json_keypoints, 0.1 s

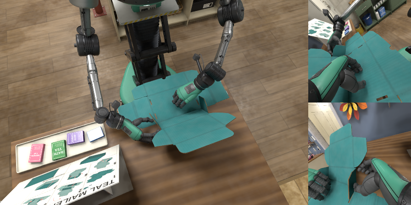R 522 -136 847, -8 87 -48, 99 12 6, 42, tips 14 23 124, 21 78 125, 4 83 125, -13 84 121, -28 86 109. L 429 37 818, 0 1 -100, -10 100 1, 30, tips 15 -24 125, 21 -68 125, 4 -71 125, -12 -70 122, -28 -72 109. Base. Camera 700 -198 1598, -35 12 -93, 32 95 1
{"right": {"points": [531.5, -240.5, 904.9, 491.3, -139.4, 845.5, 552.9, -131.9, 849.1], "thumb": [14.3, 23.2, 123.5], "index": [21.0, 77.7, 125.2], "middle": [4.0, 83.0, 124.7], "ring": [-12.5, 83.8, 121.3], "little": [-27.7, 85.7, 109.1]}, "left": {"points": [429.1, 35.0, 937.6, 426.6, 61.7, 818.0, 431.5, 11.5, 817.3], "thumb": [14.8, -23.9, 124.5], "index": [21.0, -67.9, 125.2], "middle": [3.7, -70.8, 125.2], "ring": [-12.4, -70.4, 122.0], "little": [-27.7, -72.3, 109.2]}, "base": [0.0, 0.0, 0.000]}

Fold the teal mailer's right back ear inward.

{"right": {"points": [545.3, -232.7, 891.4, 493.4, -127.8, 850.6, 554.3, -118.0, 845.2], "thumb": [15.3, 11.2, 124.5], "index": [21.0, 81.7, 125.2], "middle": [4.0, 80.9, 125.7], "ring": [-12.5, 82.0, 121.3], "little": [-27.7, 83.7, 109.1]}, "left": {"points": [429.6, 34.6, 927.7, 426.2, 66.2, 808.6, 431.9, 10.2, 806.9], "thumb": [15.4, -23.9, 124.8], "index": [21.0, -77.7, 127.1], "middle": [3.7, -72.5, 127.1], "little": [-27.7, -72.2, 109.2]}}
